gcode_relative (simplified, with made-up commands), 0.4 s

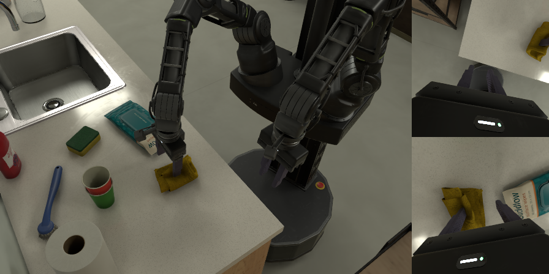R 566 -125 33, -3 -13 -99, -24 -96 13, 80. L 488 176 147, 5 -9 -99, -17 -98 8, 36. Camera 1019 411 917, -51 -43 -74, -65 76 0

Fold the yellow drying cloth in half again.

T1 G91 G1 X5.0 Y18.2 Z4.3
